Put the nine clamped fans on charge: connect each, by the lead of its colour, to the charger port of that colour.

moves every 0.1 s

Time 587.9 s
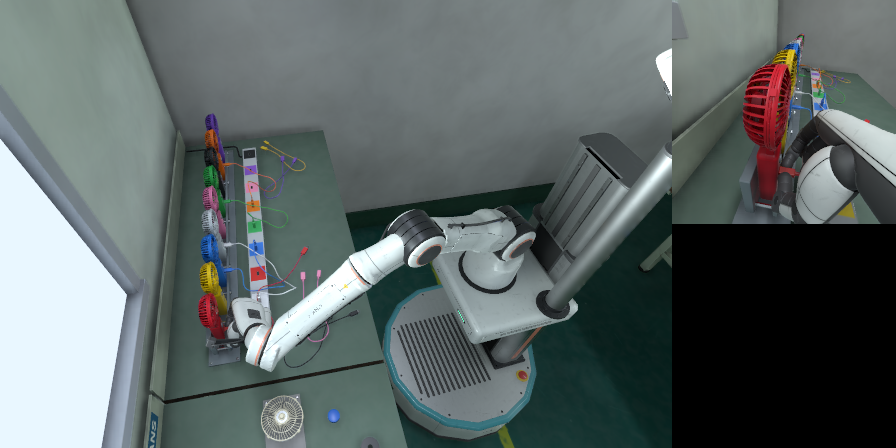C550 R424771371450586500494496600000t523555652i526581656m509564589r486561579l469559572e545673380

R501499500t505515493i504482491
Rt505513494i503485492
Rt503512495i499486492
Rt499511495i494488493
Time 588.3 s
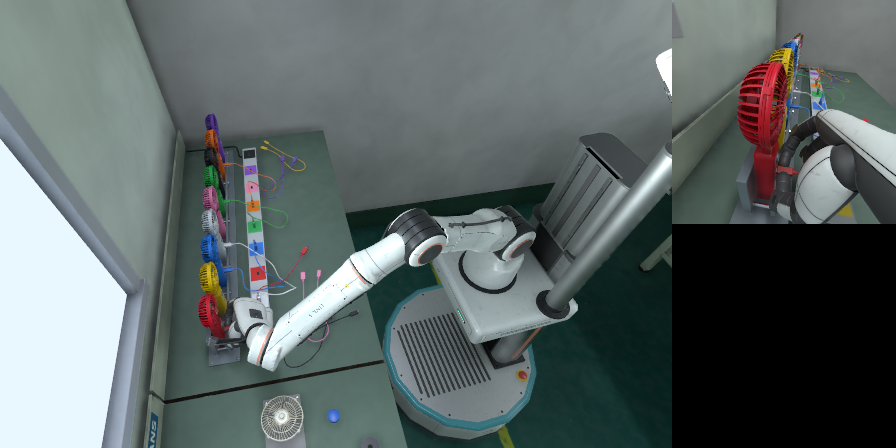C550 R425771371449586501495496600000t526554653i531580657m509564589r486561579l469559572e545672380

Rt501510496
R499498500
Rt502509496i502488494
Rt503512495i503486492r500501500
R499498500t503519491i504479488m500500501r500500501
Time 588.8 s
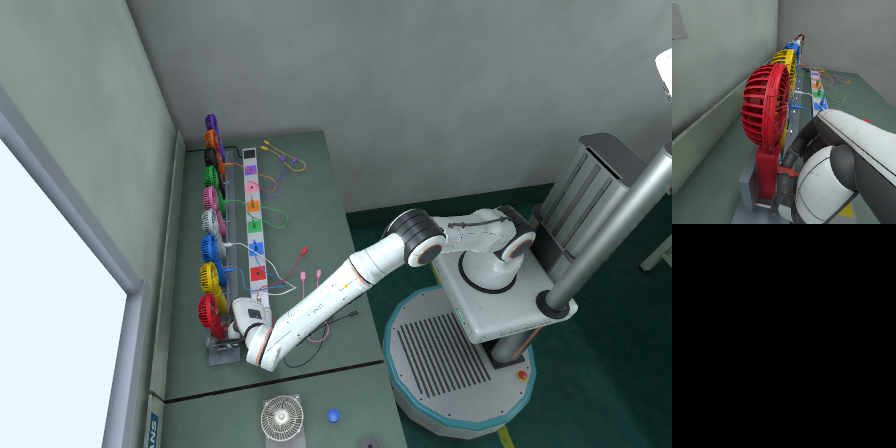C550 R424771371450586500494496600000t523554653i526581656m509564589r486561579l469559572e545672380

R498498499t504521489i505477486
R497498499r499500500
R496498499t504520490m500500499
R496498498500502500500
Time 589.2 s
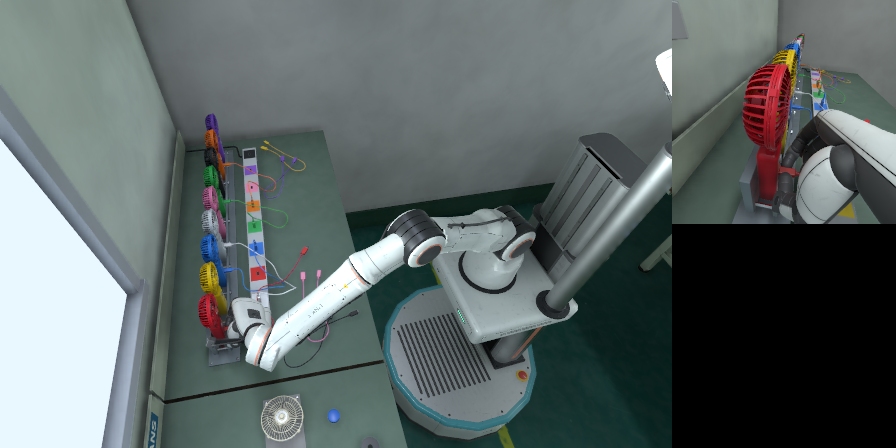C550 R424771371450586500494496600000t522555652i526581656m509564590r485561580l469559573e544673380

R497498498500504500500
R497499497500504500500
R497498497500503500500
hold
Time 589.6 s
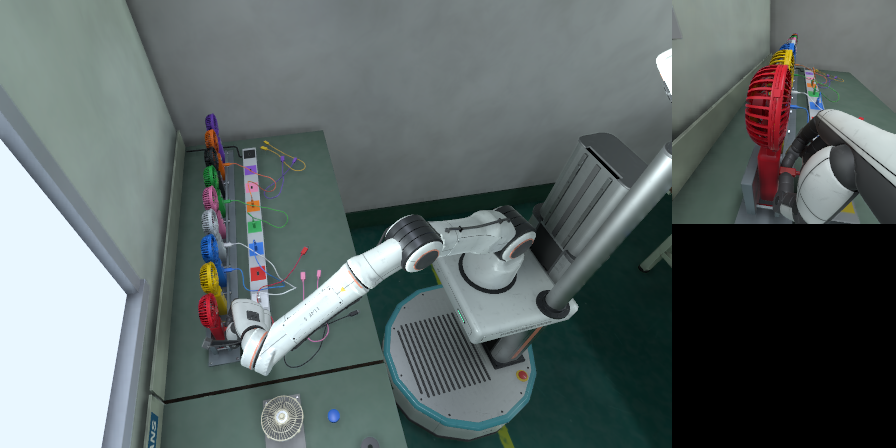C550 R424771371450586503500496600000t522555652i526581656m509564589r485561580l469559573e543676379

hold
R499498499t504514494i504482490
R501498499t501505498i501493497
Rt499500500i498500500
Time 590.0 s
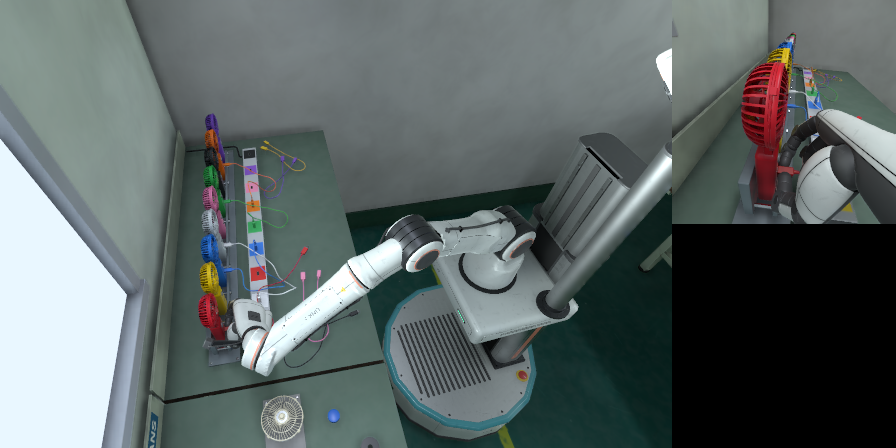C550 R425771371450586504501496600000t524555653i531581657m509564589r485561580l469559573e544676379

Rt498499499i495501499
R500498499t500498499i499501499
R501497500t500497500i500501499
R502494500t500493501i499504499m500499503r500499502l500499502
